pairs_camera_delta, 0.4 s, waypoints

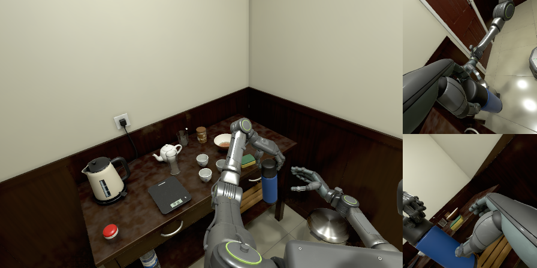R 478 230 1138, -92 -1 38, 29 -67 68, 105, tips 18 -6 148, 25 117 149, 5 117 149, -15 118 145, -33 117 126. L 324 156 1070, 20 81 56, -95 1 32, 64, tips 18 -15 148, 25 -97 149, 5 -98 149, -15 -90 145, -33 -93 130. Camera 904, -11 -84 -54

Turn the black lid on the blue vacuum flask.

R: position x=+11 y=+19 z=+4 rotation rx=-1.3 ry=+1.5 rz=+2.8 thumb thumb_x=+0 thumb_y=+0 thumb_z=+0 index index_x=+0 index_y=+0 index_z=+0 middle middle_x=+0 middle_y=+0 middle_z=+0 ring ring_x=+0 ring_y=+0 ring_z=+0 little little_x=+0 little_y=+1 little_z=-1 | L: position x=+84 y=+24 z=+36 rotation rx=+2.3 ry=+7.9 rz=+4.6 grip=-15 thumb thumb_x=+1 thumb_y=-39 thumb_z=-9 index index_x=-1 index_y=+23 index_z=-3 middle middle_x=+0 middle_y=+15 middle_z=-3 ring ring_x=+0 ring_y=+3 ring_z=+0 little little_x=+0 little_y=+0 little_z=+0
